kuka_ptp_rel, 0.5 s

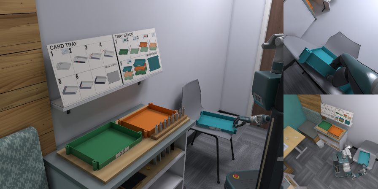R joints 16 18 -26 53 117 -56 -114, 506 -36 483, 24 58 -78, 30 72 63, 3, tips 16 34 124, 22 54 125, 5 49 123, -12 48 122, -27 53 109. Torso joints 542. Base. Camera -1372 1052 1566, 92 -12 -36, -12 -99 0

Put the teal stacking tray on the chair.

PTP_REL {A1 0.25, A2 0.16, A3 -0.58, A4 0.20, A5 -0.60, A6 0.57, A7 1.37}
GRIP(6.2)
SET_thumb({thumb_x -0.8, thumb_y -24.3, thumb_z 8.8})
SET_index({index_x 2.6, index_y 15.6, index_z 5.1})
SET_middle({middle_x -0.1, middle_y 3.7, middle_z 0.4})
SET_ring({ring_x 0.0, ring_y 2.2, ring_z 0.1})
SET_little({little_x -0.2, little_y 3.8, little_z 0.7})
